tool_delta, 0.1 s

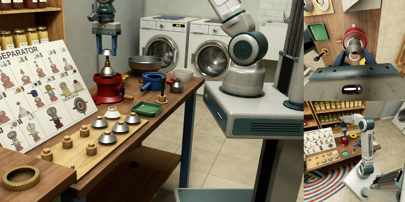R -177 246 1253, 1 100 0, -91 1 41, 57. Base. Camera 451, 1 34 94, 100 -3 0

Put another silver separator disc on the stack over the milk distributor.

R497501501500500500496 B500500500
